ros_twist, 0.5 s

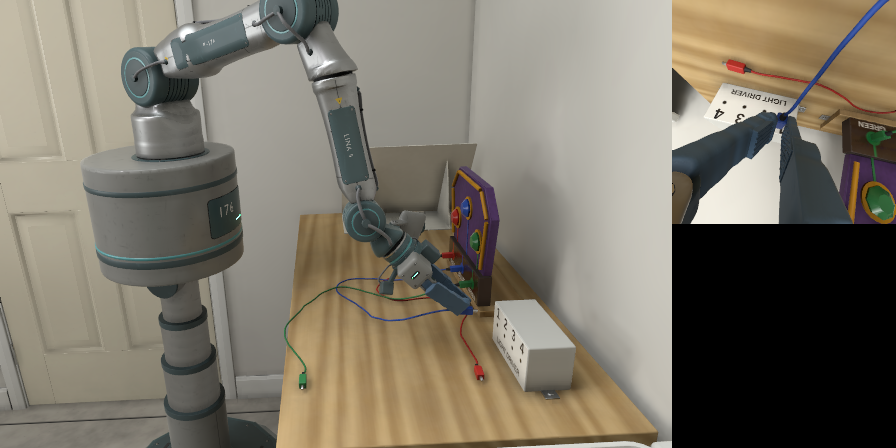R 705 -116 95, 72 16 -68, -21 98 1, 10. Base. Camera 746 -1020 562, -28 90 -32, 96 29 -3

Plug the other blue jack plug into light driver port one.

twist: {linear: {x: 0.034, y: 0.017, z: 0.008}, angular: {x: -0.02, y: 0.00, z: 0.24}}
gripper: {position: 0.000}
cmd_vel: {linear: {x: 0.000, y: 0.000}, angular: {z: 0.000}}
